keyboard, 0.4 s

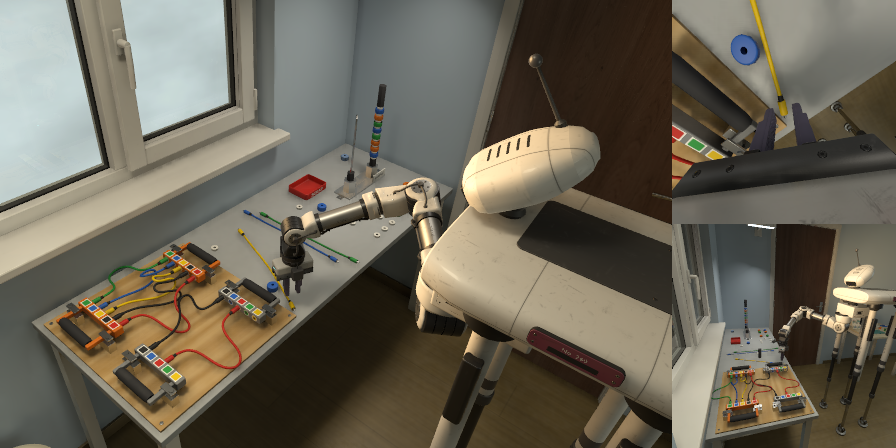R -50 1094 1130, 1 100 1, 90 -1 43, 24. Base. Camera 1155, 4 60 80, 100 -7 0

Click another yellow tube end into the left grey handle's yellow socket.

> d3 f10 s5 k2 j4
